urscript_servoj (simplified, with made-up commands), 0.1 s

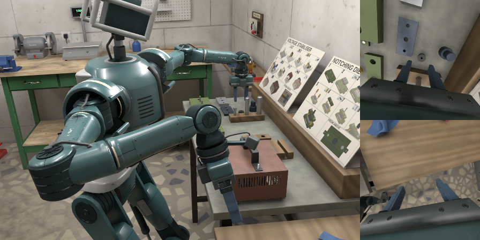R joints 95 75 -84 119 -102 89 23, 443 -354 1053, 33 -10 -94, 31 -93 21, 80. L joints 93 89 -103 61 -85 81 83, 321 700 937, -1 0 -100, 92 38 -1, 42. Torso joints 418. Base. Camera 534 -976 1524, -28 88 -38, 96 29 -4
right: servoj([1.6508, 1.3106, -1.4695, 2.0698, -1.7727, 1.5485, 0.3945])
right: rq_move(70)
left: servoj([1.6165, 1.5616, -1.7956, 1.0639, -1.4857, 1.4206, 1.4564])
left: rq_move(157)
set_torso([0.418])
set_base([0.000, 0.000, 0.0000])

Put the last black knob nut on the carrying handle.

left: servoj([1.5617, 1.5511, -1.8278, 1.0577, -1.4407, 1.3404, 1.4504])
